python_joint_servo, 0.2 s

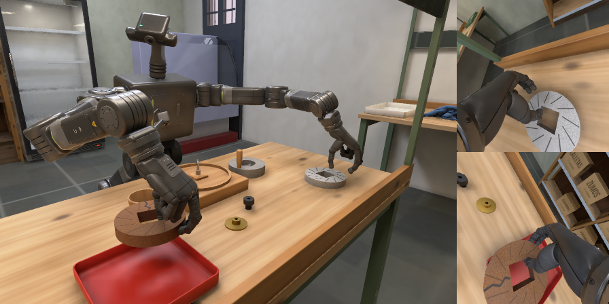R joints 91 43 -59 62 78 -82 -13, 649 -334 97, -16 -8 -98, 86 47 -17, 30, tips 15 25 124, 25 71 125, 6 71 125, -10 43 56, -22 41 51. L joints 100 35 -88 63 63 -77 61, 695 302 57, -10 -7 -99, -85 -51 12, 47, tips 15 -16 124, 24 -78 125, 6 -78 126, -10 -41 66, -22 -39 60. Torso joints 178. Base. Camera 1059 -586 394, -68 66 -31, 70 72 1
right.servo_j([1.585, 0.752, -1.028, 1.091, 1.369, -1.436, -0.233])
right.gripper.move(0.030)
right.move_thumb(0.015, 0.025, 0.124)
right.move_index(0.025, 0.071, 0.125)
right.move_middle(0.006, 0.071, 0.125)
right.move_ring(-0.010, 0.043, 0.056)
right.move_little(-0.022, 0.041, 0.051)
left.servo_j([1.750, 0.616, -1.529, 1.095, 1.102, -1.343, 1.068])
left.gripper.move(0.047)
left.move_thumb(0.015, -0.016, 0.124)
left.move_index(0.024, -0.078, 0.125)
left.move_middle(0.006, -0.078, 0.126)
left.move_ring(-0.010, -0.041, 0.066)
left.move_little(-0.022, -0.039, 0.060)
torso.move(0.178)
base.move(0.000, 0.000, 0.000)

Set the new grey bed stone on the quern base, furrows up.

right.servo_j([1.613, 0.682, -1.027, 0.845, 1.344, -1.402, -0.372])
right.gripper.move(0.015)
right.move_thumb(0.020, 0.064, 0.108)
right.move_index(0.021, 0.051, 0.119)
right.move_middle(0.006, 0.053, 0.118)
right.move_ring(-0.010, 0.043, 0.055)
right.move_little(-0.021, 0.041, 0.051)
left.servo_j([1.750, 0.618, -1.529, 1.097, 1.102, -1.342, 1.068])
left.gripper.move(0.046)
left.move_thumb(0.015, -0.016, 0.125)
left.move_little(-0.021, -0.039, 0.060)
